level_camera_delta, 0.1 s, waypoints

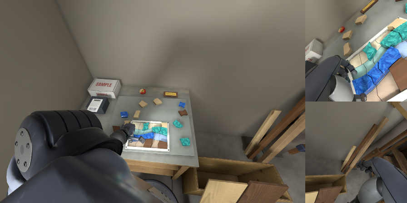R 559 298 24, 0 100 0, 64 0 77, 96, tips 15 -12 123, 21 106 124, 4 106 125, -13 107 122, -28 104 102. L -123 686 303, 0 100 0, -11 0 -99, 32, tips 15 -14 124, 15 -79 125, 7 -43 70, -10 -40 61, -21 -40 55. Head 40 50. Camera 736, 0 77 64, 100 0 0

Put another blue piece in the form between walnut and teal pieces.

R500500501 L461480581500406500509t500506500i500494500m500500504r500500504l500500504 E498500
